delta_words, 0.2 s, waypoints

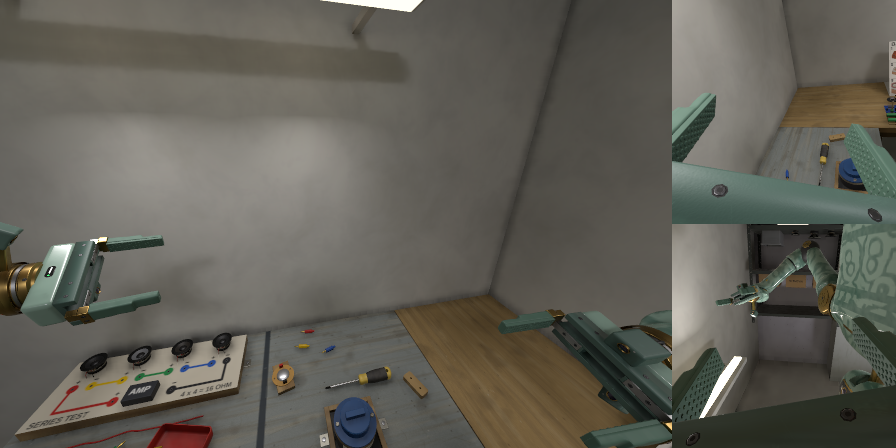R 258 267 194, -99 7 -11, 12 24 -96, 110. L -307 198 326, 87 7 49, 42 42 -80, 110. Base. Camera 687, 0 35 94, 100 0 0

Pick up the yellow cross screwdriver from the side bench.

R left 1 near 1 L left 1 near 1 B517488516
